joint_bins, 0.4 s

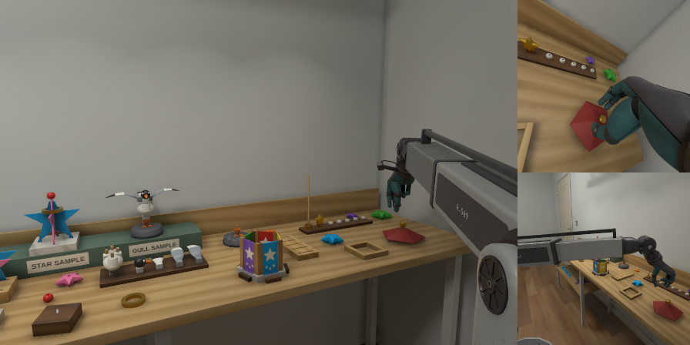R joints 47 96 244 2 -59 -3, 636 -588 925, 0 1 -100, 72 -69 -1, 36, tips 15 22 122, 24 73 123, 7 73 123, -9 32 78, -18 32 70. Torso joints 554. Base. Camera -6 426 1216, 81 -57 -15, -58 -81 -2

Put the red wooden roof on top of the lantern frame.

135 122 141 133 134 118 98 128 128 128 128 128 128 128 128 128 128 128 128 128 128 128 128 128 128 128
